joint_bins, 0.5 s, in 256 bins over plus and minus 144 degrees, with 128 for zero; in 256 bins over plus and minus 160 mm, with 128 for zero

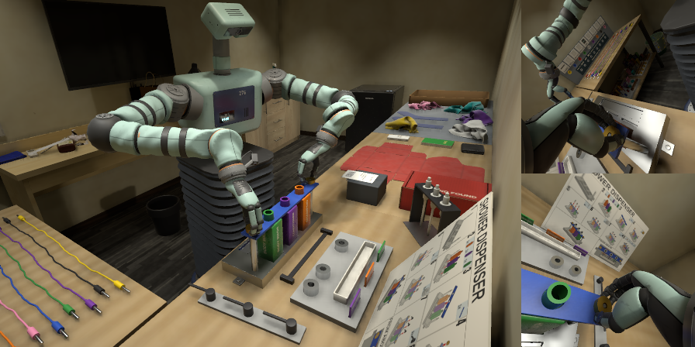R joints 64 73 -61 107 73 -80 93, 552 -304 154, 1 0 -100, 97 -25 1, 20, tips 12 24 104, 20 57 106, 4 56 105. L joints 76 36 -62 87 121 -75 -20, 473 -13 154, 0 -1 -100, 16 99 -1, 15, tips 18 -26 104, 20 -51 104, 5 -56 105. Torso joints 256. Base. Camera 1030 -656 544, -71 58 -40, 65 76 -6

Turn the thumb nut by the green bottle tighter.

129 127 127 128 128 123 135 16 128 128 128 128 128 128 128 128 128 128 126 129 125 132 124 123 0 132 129 129 128 129 127 128 128 128 128 128 128 128
